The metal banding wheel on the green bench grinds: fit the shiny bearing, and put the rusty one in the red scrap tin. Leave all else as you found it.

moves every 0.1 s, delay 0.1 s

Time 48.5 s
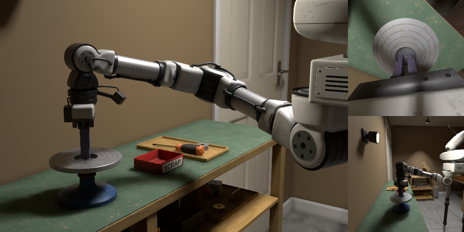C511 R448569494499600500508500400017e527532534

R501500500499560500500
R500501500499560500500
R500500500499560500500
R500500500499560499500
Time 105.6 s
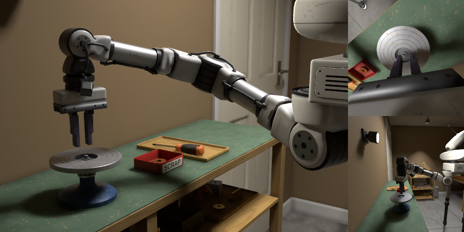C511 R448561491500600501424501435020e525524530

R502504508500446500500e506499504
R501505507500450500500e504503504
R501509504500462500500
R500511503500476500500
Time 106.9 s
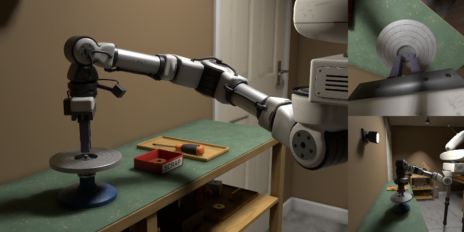C511 R449565495500600500510500400020e527528533

R500502500500491500500
R500504500500488500500
R499505499500487500500
R499506499500488500500
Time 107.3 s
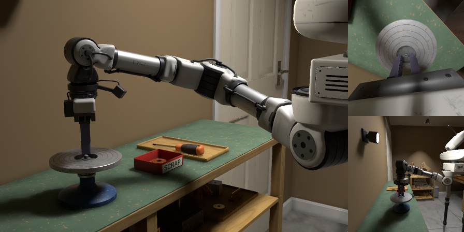C511 R449566495500600500523500403020e527529533

R499507500500492500500
R500508500500496500500
hold
R500502500
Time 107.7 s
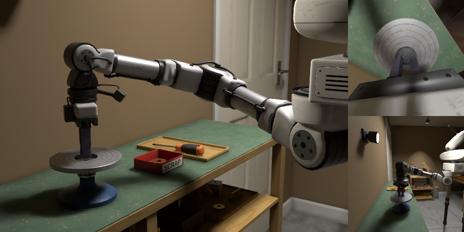C511 R448569494500600500532500405020e527531534

hold
R500500500500500500488
hold
hold
hold
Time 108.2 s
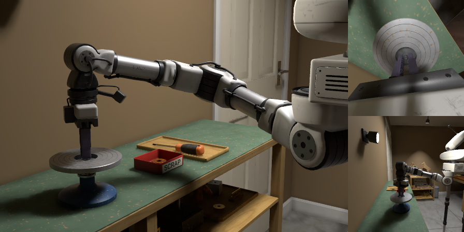C511 R448569494500600500532500405014e527531534

hold
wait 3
R500500500500523500500
R500500500500546500500
R500500500500559500500
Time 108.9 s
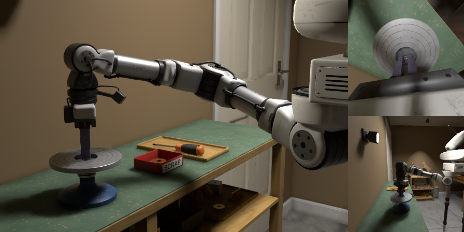C511 R448569494500600500523500403010e527531534

R500500500500560500500
R500500500500560500500
R500500500499560500500
R500500499499560500500
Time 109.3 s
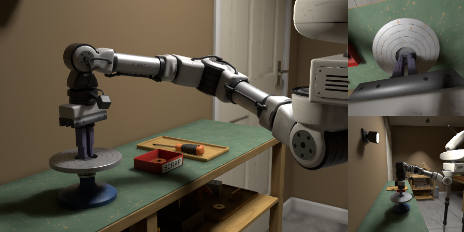C511 R448569494500600501437500423010e528526533

R500500499500561500500
R500500499500561500500
R500501499500560500500
R500501499500560500500
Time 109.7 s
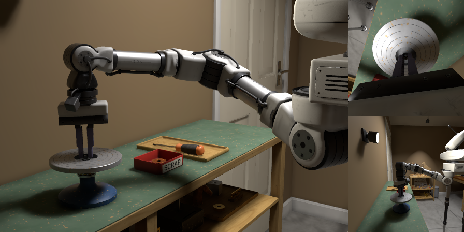C511 R448569495500600500401500485011e529522532

R500501500500560500500e501496499
R500501500500560501500
R500501500500560501500e501499500
R500500500500560500500e499504501
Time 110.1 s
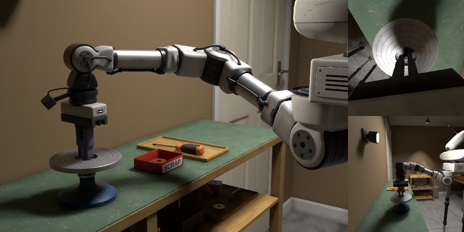C511 R448569494500600501429499570011e530519531

R500500500499561500500
R500500499499561500500e500502501
R500500500500560500500e500502501
R500501499500560500500
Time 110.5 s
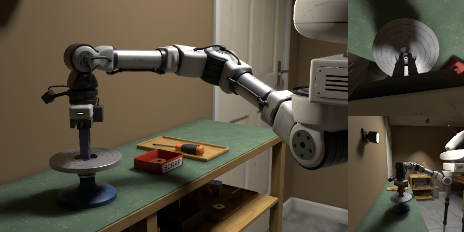C511 R448569495500600500494500600010e530519531

R500501499500560500500e501499500
R500500499500560500500e500501500
R500501499499560500500
R500500499500561500500e500502501
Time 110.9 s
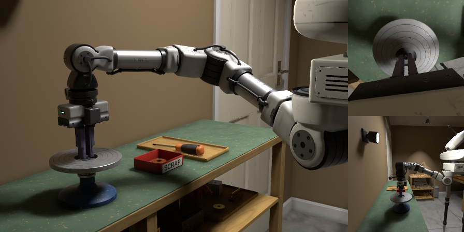C511 R448569495500600500577500564010e530519531

R500500499500561500500
R500501500500560500500e500500500
R500500500500560500500e500503501
R500501500499560500500
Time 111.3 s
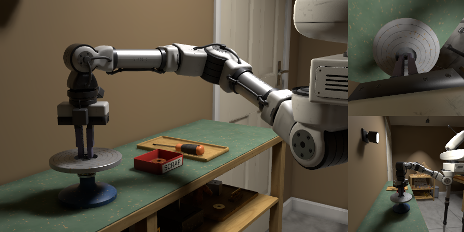C511 R448569494500600501600500497011e530518531

R500501500499553500506
R500500500500514500500
R500500500500471500500
R500500500500446500500e496516505
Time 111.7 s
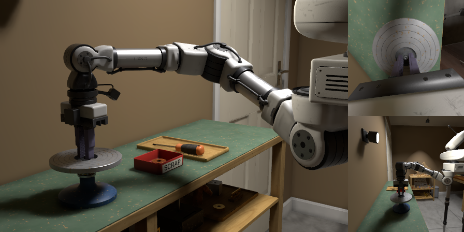C511 R448569494500600500584500445017e531517531

R500500500500440500500
R500500500501440500500
R500500500501439500500
R500500500500440500500
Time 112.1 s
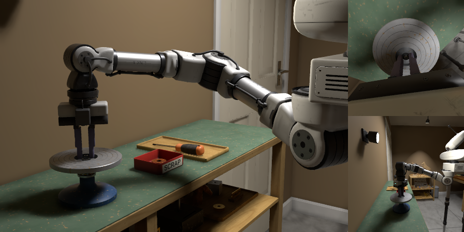C511 R448569494500600500597500523017e529523532

R500500500500440500500
R500500500500440500500
R500500500500439500500
R500500500500439500500
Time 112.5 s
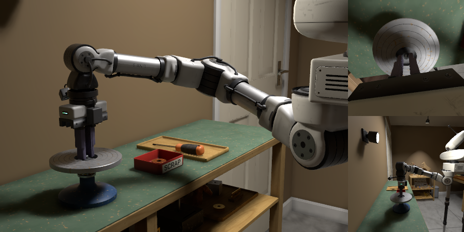C511 R448570494500600500548500588017e528527533

R500500500500440500500e500500500
R500500500501440500500
R500500501501440500500
R500501500500439500500e499506501
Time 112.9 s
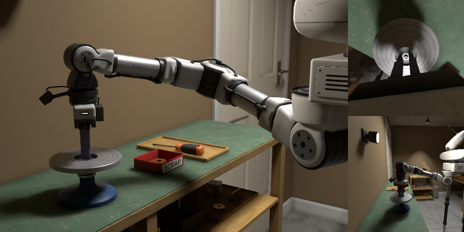C511 R448569494500600500467500594017e528528533

R500500500500439500500e502496500
R500499500500440500500
R500499500501440500500
R500501500500440499500e500500500
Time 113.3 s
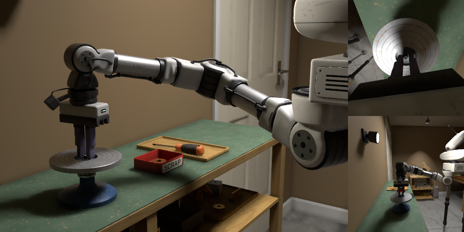C511 R448569494500600500408500539017e528529534

R500501500500439499500e501494499
R500500500500440500500
R500500500500440500500
R500500500500440500500e500501500
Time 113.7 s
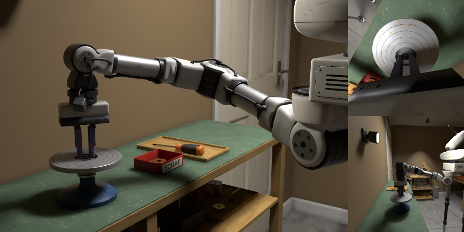C511 R448570494500600500409500458017e528529533

R500500500500439500500e501495499
R500499500501439500500
R500500500501440500491
R500501500500440500500
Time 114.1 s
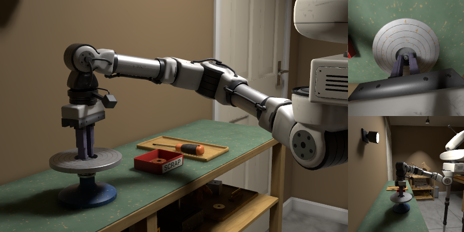C511 R448569494500600501471500404017e528529534

R500500500500443500500
R500500500500462500500
hold
hold
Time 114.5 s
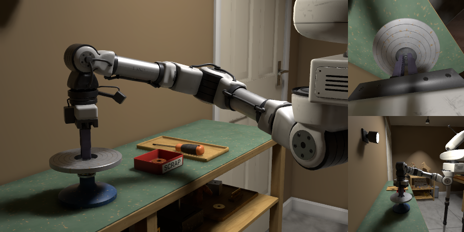C511 R448570494500600500533500406010e527532534

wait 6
R499500500
hold
hold
R499500500500523500500
R499500500500546500500
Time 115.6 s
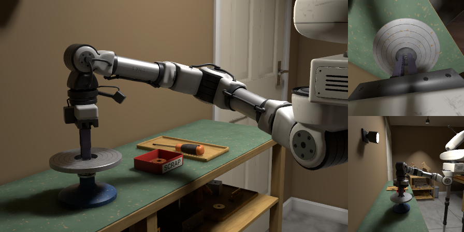C511 R448570494500600500534500406010e527532534

R499500500500559500500
R500500500500561500500
R500500500500561501500
R500500500500560501500
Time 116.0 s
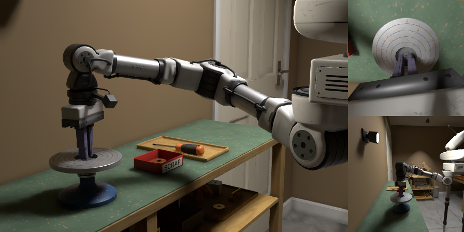C511 R448570494500600500454500411010e527529533

R500500499500560500500
R500500499499560500500
R500500499500560500500
R500500499500560501500
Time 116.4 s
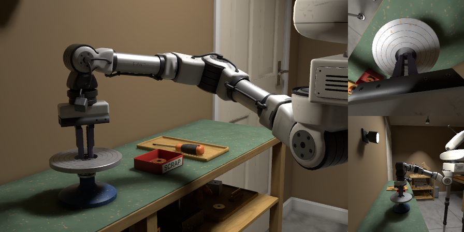C511 R448570495500600500407501464010e529525533

R499500499500561500500
R499501499499561500500
R499500500500560500500e502493498
R499500500500560501500e501498500
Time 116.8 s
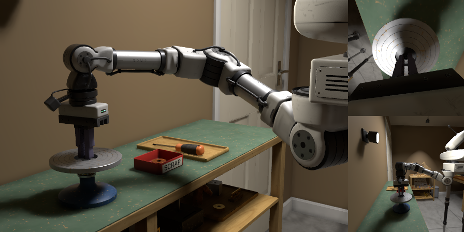C511 R448570494501600500411500545010e530520531

R500500500500560501500
R500500500500561501500e500502501
R500500500500561500500
R500500499500560500500e500500500
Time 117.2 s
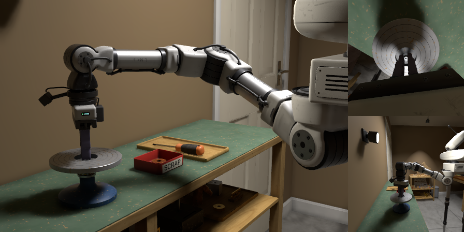C511 R448570494500600500483500599010e530518531

R500500499500560500500e500503501
R500500499500560500500
R500500499500561500500e500501500
R500500499500561501500e500502501
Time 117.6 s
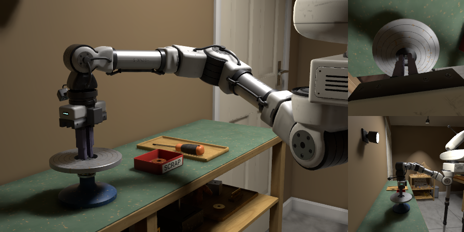C511 R448570495500600501561499579010e530519531

R500500499499560501500
R500500499499560500500e500502501
R500500499500560500500e499501500
R499500499500560500500
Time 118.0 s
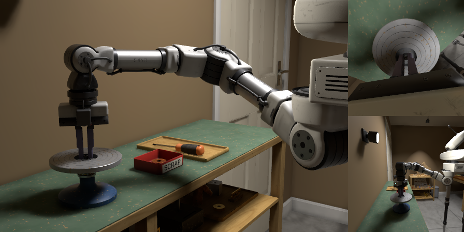C511 R448570495500600500598500518010e530518531

R499500499500560500500
R499500499499553500506
R499500499499515500500
R499500499500471500500
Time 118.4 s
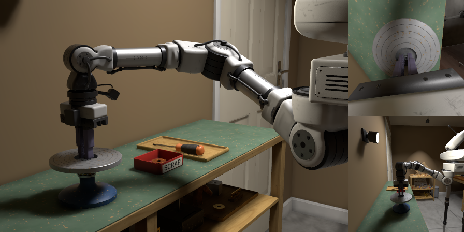C511 R448570495501600500578500437010e531515530

R499500499500445500500
R500500500500439500500
R500500501500439500500
R501500501500440500500e497517505
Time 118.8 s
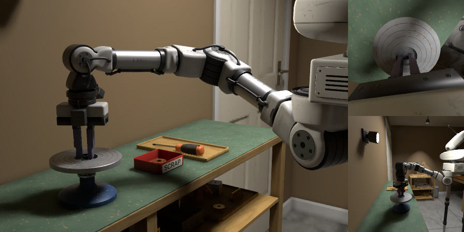C511 R448570494500600500600500504016e530519531

R500500500500440500500
R500500500500440500500
R500500500500439500500
R500500500500439500500
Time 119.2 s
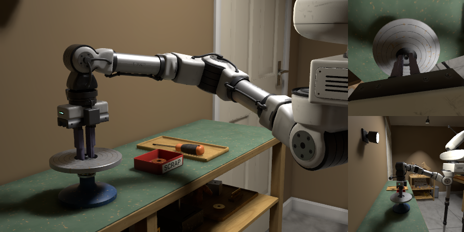C511 R448570494500600500565500576016e529525533

R500500500500440500500
R500500500500440500500
R500500500500440500500e498503500
R500500500501439500500e501497500
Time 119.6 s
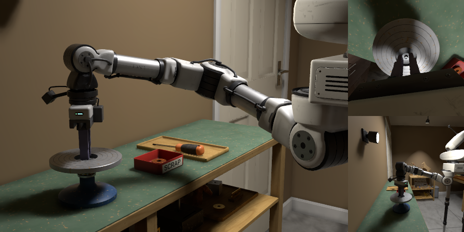C511 R448570494500600500487500599016e528529533

R500499500501440500500
R500500500500440500500
R500501500500440499500e500501500
R500500501500439500500e501494499
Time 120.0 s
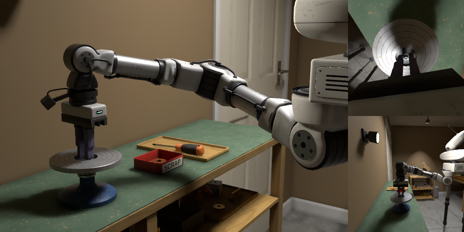C511 R448570494500600500424500565016e527530533

R500499500500439500500
R500500500500440500500
R500501500500440500500e500499500
R500500500500440500500
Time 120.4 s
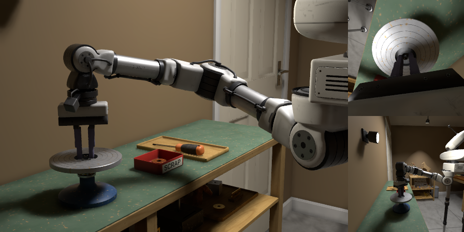C511 R448570494500600500403500477016e527530534

R500499500501440500500
R500500500501439500500
R500501500500439499500e501495499
R500500500500440499492
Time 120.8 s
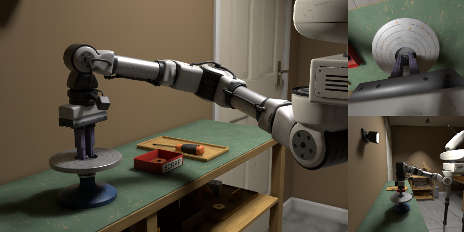C511 R448570494500600500452500412016e527531534

R500499500500440500500
R500500500500443500500
R500501500500462500500
hold
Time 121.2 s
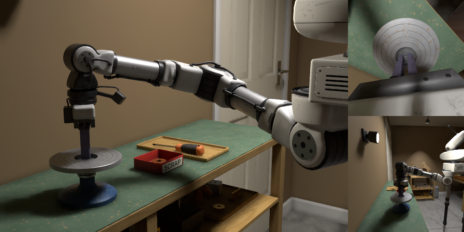C511 R448570494500600500521500402011e527531534

hold
R500501500500500500497
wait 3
R500501500500522500500
R500501500500544500500e503489499
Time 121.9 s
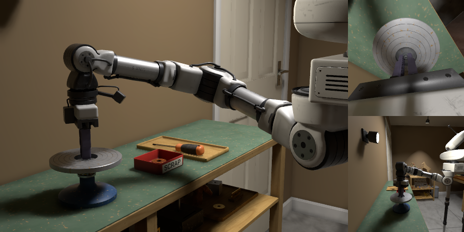C511 R448570494500600500535500406010e527532534

R500501500500556500500
R500501500500556500500
R500501500500556500500
R500501499500557500500
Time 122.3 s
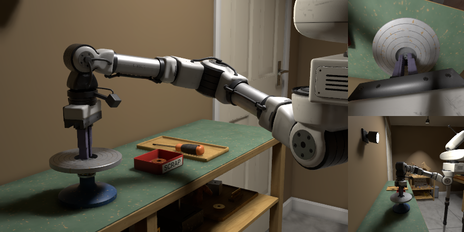C511 R448570494500600500478500402011e528527533

R500501499500557500500
R500501499499556500500
R500501499499556501500
R500501499500556500500
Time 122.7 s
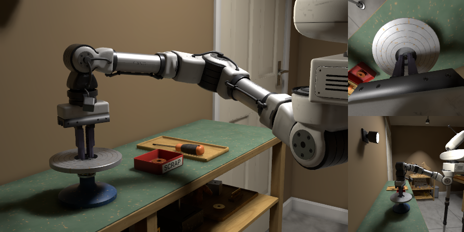C511 R448570495500600500411500454011e529523532

R500501499500557500500
R499501499500557500505e501494498
R499501499500556501500e500500500
R499501499500556500500
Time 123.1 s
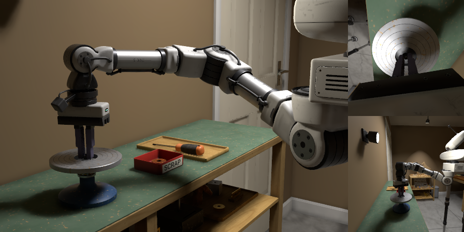C511 R448570495500600501405500530011e530519531

R499501499499556501500e500503501
R499501500500557501500e500503501
R500501500500557501500
R500501500500556500500e499501500
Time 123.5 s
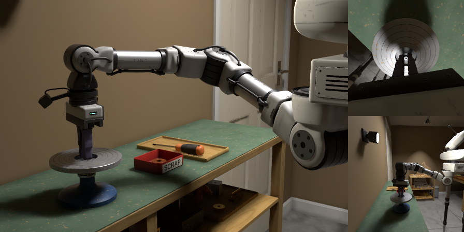C511 R448570494500600500453500588011e530519531

R500501499500556500500e499503501
R500501499499556500500
R500501499500557500500e500501500
R500501499500557500500
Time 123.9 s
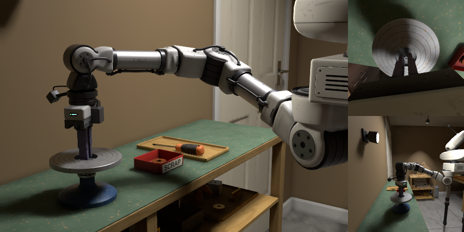C511 R448570495500600500529500596010e530519531

R500501499500556500500e501497499
R500500499500556501500e500503502
R499500499500556501500
R499501500499557500500e500501500
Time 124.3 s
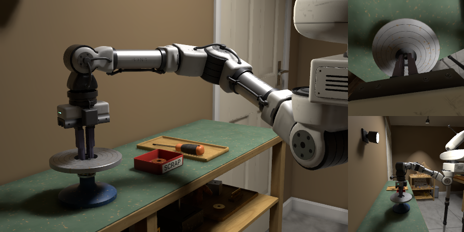C511 R448570494500600501588500548011e530518531

R499500500499557500500e499504501
R499501500500557500500
R499501500500556500500
R500501500500549501510
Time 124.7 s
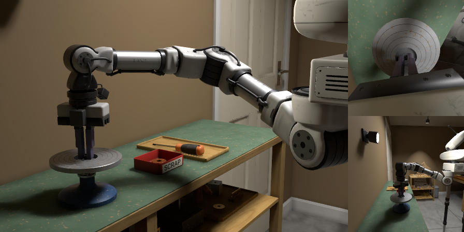C511 R448570494501600500596500472011e530519531

R500500500500512501506e501500501
R500500500500470500500
R500500500500445499500
R499500500500439500500
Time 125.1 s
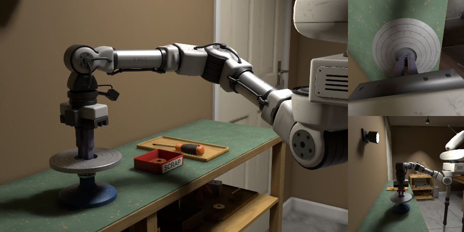C511 R448570494500600500588500452011e530518531

R500500500500439500500
R500500500500440500500
R500500500500440500500
R500500500500440500500
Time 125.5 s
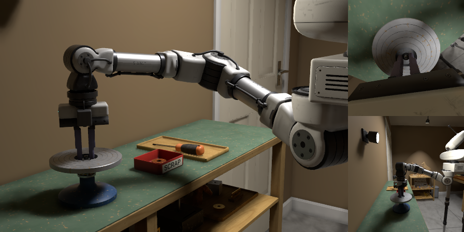C511 R448570494500600500594500533017e529523533

R500500500501440500500
R500500500500439500500
R500500500500439500500e495514501
R500500500500440500500
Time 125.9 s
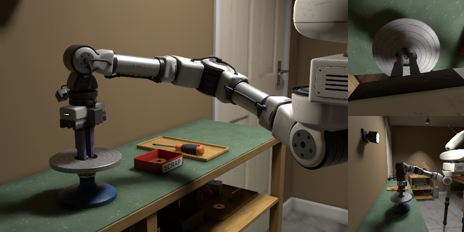C511 R448570494500600500548500587017e528528533

R500500500500440500500e501498500
R500500500500440500500
R500500501501440500500
R500501500500439500500e500500500
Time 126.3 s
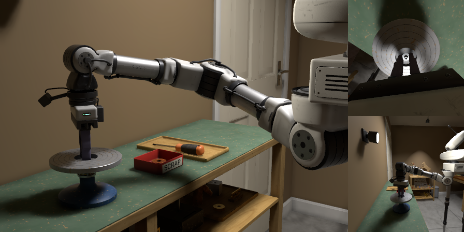C511 R448570494500600500458500591017e527529534

R500500500500439500500e501494499
R500499500500440500500
R500500500500440500500
R499501500500440500500e499502500
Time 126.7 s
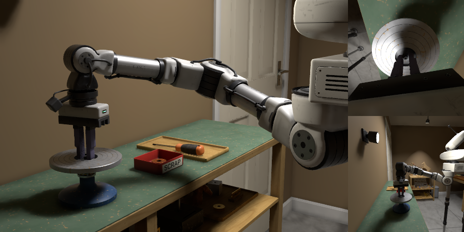C511 R448570494500600500408500539017e528529534

R500500500500439500500e501495499
R501499500501439500500
R500500500501440500500
R499501500500440500500e499501500
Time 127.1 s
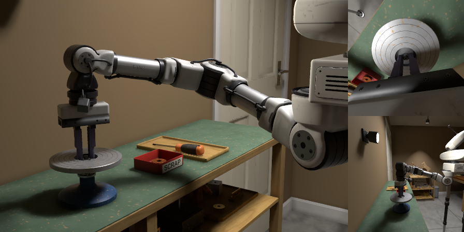C511 R448570494500600500414500449017e528529534

R500500500500440499500e501495499
R501499500500440500491
R500500500500439500500
R500501500500443500500
